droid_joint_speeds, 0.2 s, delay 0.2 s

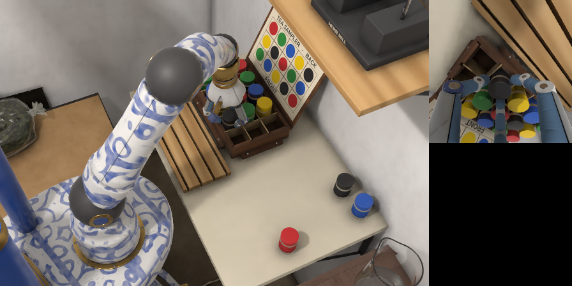R joints 28 27 46 115 -33 44 -50, 496 59 924, 10 -3 -99, 5 100 -3, 42, tips 0 -30 146, 25 14 146, -25 14 147. Torso joints 519. Base. Camera -131 -556 2054, 39 42 -82, 74 -67 1

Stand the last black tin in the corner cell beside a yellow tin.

[0.10, -0.10, 0.10, -0.04, 0.13, 0.12, -0.13, 0.66, 0.000, 0.000, 0.000, 0.000, 0.000, 0.000, -0.005, 0.002, 0.000, 0.000, 0.000, 0.000, 0.00]
